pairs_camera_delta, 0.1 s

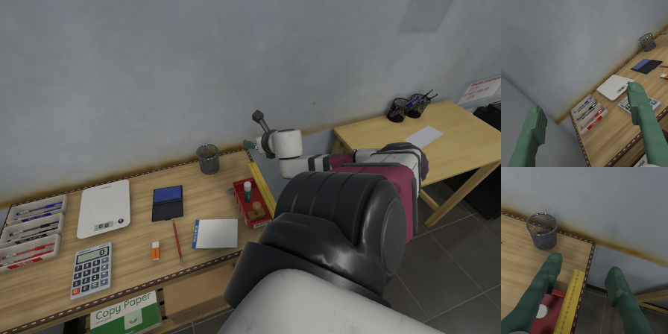R 22 -82 796, -33 -11 94, 91 -30 28, 56. L -554 318 336, -2 -69 73, 94 24 25, 100. Camera 776, 0 -67 -74

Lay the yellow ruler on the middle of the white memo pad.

R: position x=+7 y=-5 z=+9 rotation rx=+2.0 ry=+3.0 rz=+4.0 | L: position x=+0 y=+0 z=+0
